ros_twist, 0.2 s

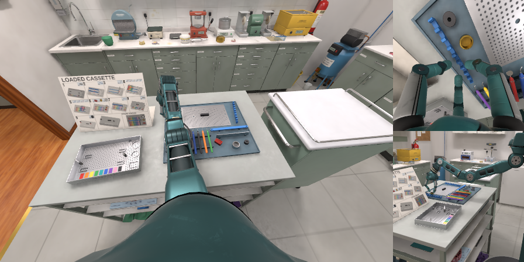R 678 187 66, 0 0 -100, -80 -60 0, 31, tips 0 -24 152, 20 12 152, -20 12 152. Base. Camera 106 3 609, 63 2 -78, 3 -100 0

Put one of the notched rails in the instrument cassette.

twist: {linear: {x: -0.006, y: 0.015, z: -0.087}, angular: {x: 0.00, y: 0.00, z: 0.00}}
gripper: {position: 0.031}
thumb: {thumb_x: 0.000, thumb_y: 0.000, thumb_z: 0.000}
index: {index_x: 0.000, index_y: 0.000, index_z: 0.000}
middle: {middle_x: 0.000, middle_y: 0.000, middle_z: 0.000}
cmd_vel: {linear: {x: 0.000, y: 0.000}, angular: {z: 0.00}}
